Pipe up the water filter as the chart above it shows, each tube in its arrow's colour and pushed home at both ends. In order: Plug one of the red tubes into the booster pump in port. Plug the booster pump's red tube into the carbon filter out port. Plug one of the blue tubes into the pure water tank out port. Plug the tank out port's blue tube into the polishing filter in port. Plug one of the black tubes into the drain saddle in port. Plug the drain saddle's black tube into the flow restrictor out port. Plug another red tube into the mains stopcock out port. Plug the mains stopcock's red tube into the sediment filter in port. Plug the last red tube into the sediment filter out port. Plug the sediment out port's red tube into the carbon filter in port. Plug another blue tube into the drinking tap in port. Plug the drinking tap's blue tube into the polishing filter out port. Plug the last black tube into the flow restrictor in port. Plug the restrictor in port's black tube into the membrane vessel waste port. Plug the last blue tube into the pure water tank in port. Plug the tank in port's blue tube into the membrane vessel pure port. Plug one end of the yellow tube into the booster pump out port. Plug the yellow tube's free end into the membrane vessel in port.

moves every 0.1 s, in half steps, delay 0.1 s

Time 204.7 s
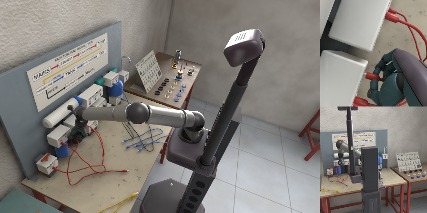C538 R401746458444571458530565570000t516538604i518560607m506545563r490544555l478542551e497653428

R474492510t507527479i508469475
R476492511
hold
hold
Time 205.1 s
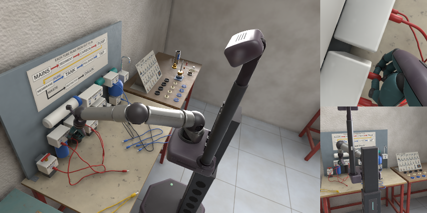C538 R399746458444572458531565570000t515539604i518561607m506545563r490544555l478542551e496655429

hold
R494494505t506522484i506473481
R499496503498500501500t502509495i502488495e500504496
R503498501t500499500i500500501
R504496500t500497500i499503500
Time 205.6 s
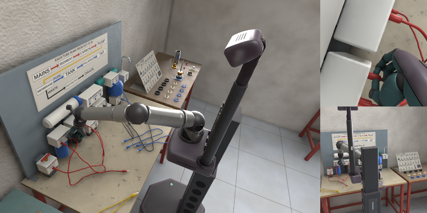C538 R399746459444571458531565569000t514538604i518561608m506545563r490544555l478542551e496655428

R512490503t501496501i500505500
R526484504t502490501i499507499m500499505r500499502l500499501
R558472493500498500500t503490502m500498507r500498506l501498505
R588466477502494499500t503494501i500501500m500498508r500496506l500498504
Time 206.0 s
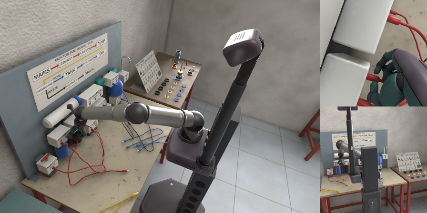C538 R402744459444571458531565569012t515529605i517568607m506544567r490542558l478541552e498651427

R624466459504480498500m500500506r500498506l501498506
R648468452508462498500m500500504r500500504
R659476449511444499500m500501503r500501503l501500504
R661482453513432500500r500500502e588388504
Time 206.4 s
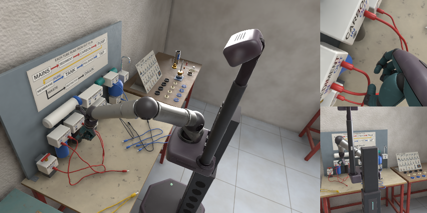C538 R421739452450573452520563575013t517527606i518567607m506543573r490541564l479539558e510635422

R652492457516424501500r500500502
R639498463516420501500r500499501l500500501
R627502466517418503500
R616506471516418506500
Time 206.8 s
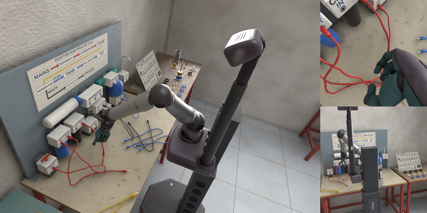C538 R444739446471576442488557581013t517527606i518567607m506544574r490540566l478539560e521620427

R607508473515418509500
R599512477513418509500
R592514480513418509500
R586516481512416512500
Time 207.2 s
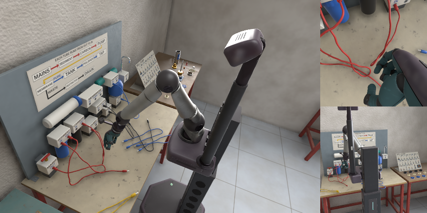C538 R460741442493580440452550572013t517527606i518567607m506544574r490540566l478539560e525612443

R580518483510416513500
R577518485507416515500
R570518485505416515500
R566518485503418516500
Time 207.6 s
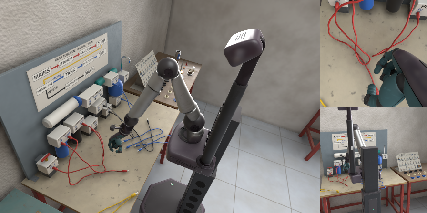C538 R473744439513583446423543547013t517527606i518567607m506544574r490540566l478539560e525611467

R560518486500418520500
R558522487498418519500
R552524489496418520500
R549526491495418518500
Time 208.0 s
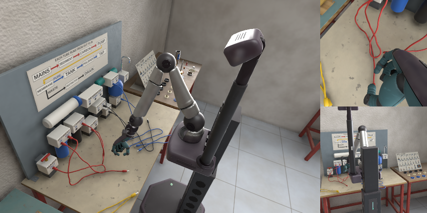C538 R482748438527585455407535510013t517527606i518567607m506544574r490540566l478539560e524618490

R547528492494420516500
R543530493492420517500e491562577
R540532495491420515500e485562564
R535534495489418514500e479562551
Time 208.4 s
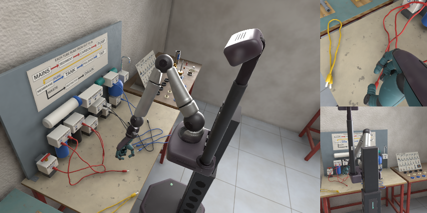C538 R489753437537586466409527469013t517527606i518567607m506544574r490540566l478539560e523627503

R530536497488418512500
R526538499487418510500
R521540502486418508500
R515542504486418508500
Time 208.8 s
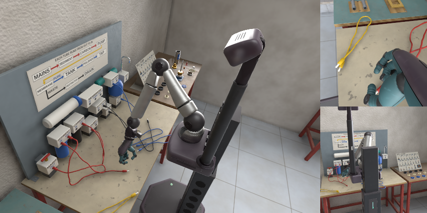C538 R493758437544587478429518432013t517527606i518567607m506544574r490540566l478539560e519637508

R508544507485418507500
R500546509485420505500
R489550514484420503500
R477554517483420501500
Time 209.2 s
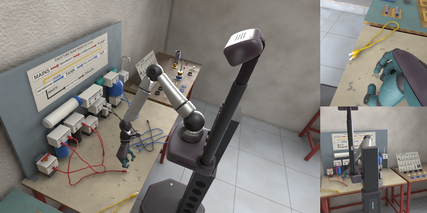C538 R493765438548587490463510407013t517527606i518567607m506544574r490540566l478539560e511648509

R453560526484420499500
R433564531486422498500
R423560533490440498500
R428548531493462499500
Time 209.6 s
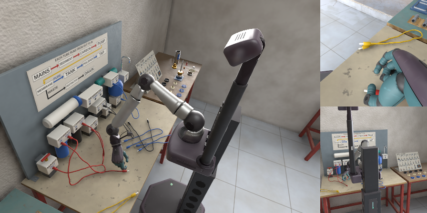C538 R485775443550587503503502400013t517527606i518567607m506544574r490540566l478539560e501664503

R449530523497482499500
hold
hold
hold
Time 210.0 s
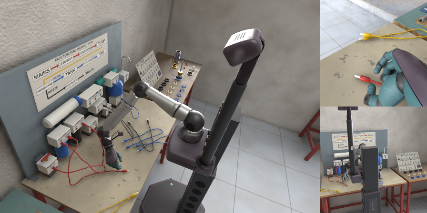C538 R478779446550586506511501401013t517527606i518567607m506544574r490540566l478539560e498671500

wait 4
R502500499
hold
hold
R518500492498498501500
R532504483
R537512481498496501500
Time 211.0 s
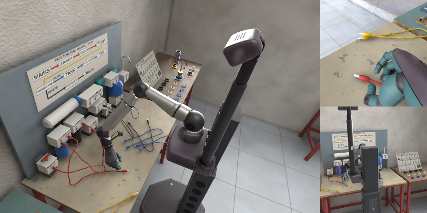C538 R479779445550586506511501401013t517527606i518567607m506544574r490540566l478539560e498671500

R532524483
R521546488500496500500
R515564493
R507564497
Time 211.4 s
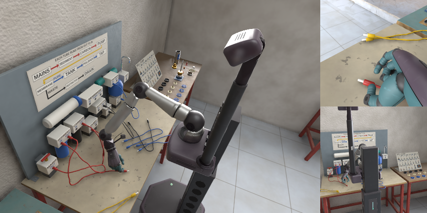C538 R483783443550587507513500401013t517527606i518567607m506544574r490540566l478539560e497674499

R504554500
R503538501
R503526501
R503516501
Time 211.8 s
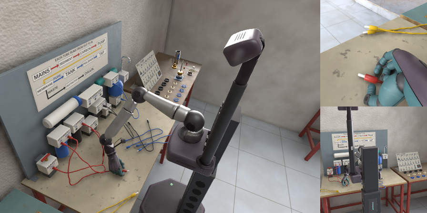C538 R484791442550586507514500401013t517527606i518567607m506544574r490540566l478539560e496680498

hold
Rt500500501
Rt499500501i499500501
hold
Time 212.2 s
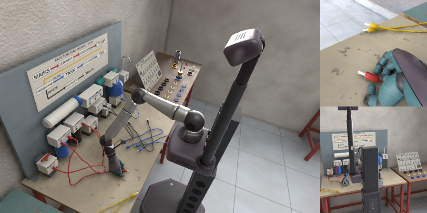C538 R484792442550587507514500401013t518527606i518567607m506544574r490540566l478539560e496681498

Rt499500501
hold
R503504501500500500500t499505501i500496501
hold
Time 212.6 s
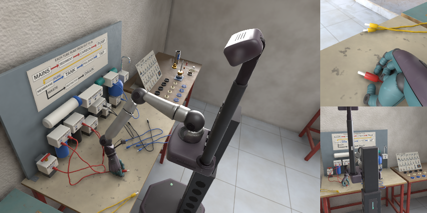C538 R484792442550587507514500401012t518527606i517566607m506544574r490540566l478539560e496681498

R503502501i500495500
R503502501500498500500t499503500i500495500
Ri500495500
Ri500495500
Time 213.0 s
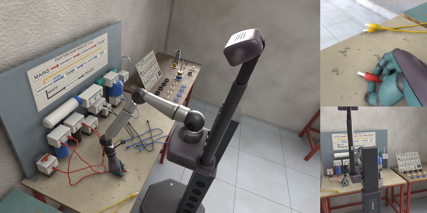C538 R484792442550587507514500401005t518532607i518561608m506544574r490540566l478539560e496681498

R503502501500498500500t499496500i500495500
Rt500507496i501492496m500500499l501500499
R501502502500498500500t502521488i504481487m500500497r500501498l501500497
R501502502500498500500t504532478i507474477r500500497
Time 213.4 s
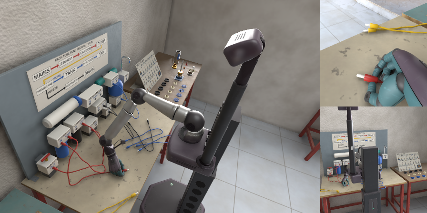C538 R484792442550587507515500401002t518532605i519557607m506544573r490540566l479539559e495681498

R503500501t504532477i507473476m500500497r500500497
R504500500500496500500t504531477i507473477m500500497r500500497l501500497
R504498500500498500500m500500497r500500497
R504492498500502500500m500500497
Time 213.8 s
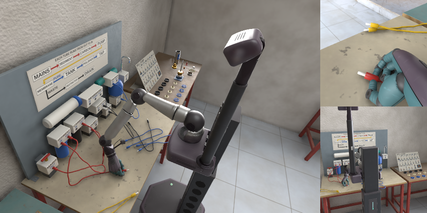C538 R484792443549587508516500401000t518536605i519558606m506544569r490540562l479539556e495681497

R502482499500504500500m500500497r500500497l500500498
R502464499m500500497l500500498
R499444503500506500500t504525481i507473480m500500497r500501497l500500498
R495418504500514500500t503521485i506476484m500500497r500501497l500501498
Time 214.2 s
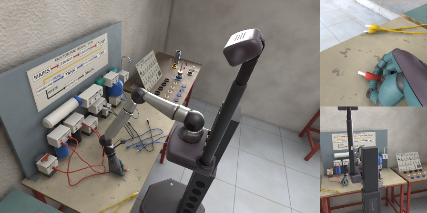C538 R484790442550587507515500401000t518537605i518558607m506544566r490540559l479539553e496678499

R487400510500528500500t502518488i504479487m500500497l500501498
R476390515500550500500t501514491i503483490m500500497r500501498l500501498
R464390523500570500500t501513492i503484491m500501498l500501499
R458398528500584500500
